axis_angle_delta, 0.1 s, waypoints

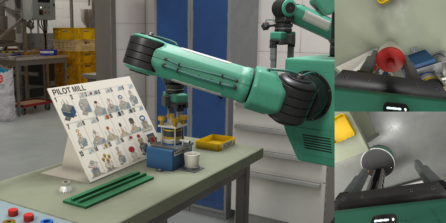R 418 -285 304, 0 0 -100, 0 -100 0, 110. L 571 151 98, -1 0 -100, -92 39 1, 59. Camera -549 1366 440, 68 -71 -17, -72 -69 0

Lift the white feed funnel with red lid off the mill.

right position: -0.1 0.0 0.0; rotation: -0.38 -0.92 -0.11 0.1
left position: 0.0 0.0 -1.9; rotation: -0.07 -0.09 -0.99 2.3; gripper: 4.9
